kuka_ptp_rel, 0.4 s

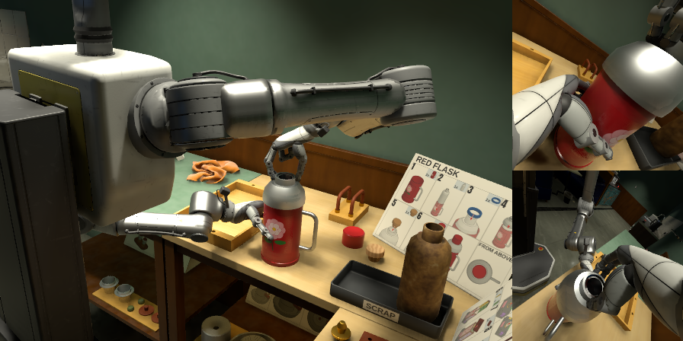R joints 83 52 -97 89 -44 53 96, 550 -79 263, 0 0 -100, -40 92 0, 48, tips 13 17 134, 27 82 135, 7 82 135, -11 47 60. L joints 7 14 -48 94 -18 -16 111, 549 -74 101, 18 -92 -34, -98 -19 0, 104, tips 9 11 132, 26 -111 134, 7 -111 136, -10 -109 132. Torso joints 849. Base. Camera -388 -760 752, 71 59 -38, 65 -76 3

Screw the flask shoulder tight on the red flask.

R: PTP_REL {A1 1.68, A2 2.74, A3 -2.80, A4 4.89, A5 -2.72, A6 -10.12, A7 13.11}
R: GRIP(32.8)
R: SET_middle({middle_x 0.9, middle_y -0.7, middle_z -0.6})
L: GRIP(90.8)
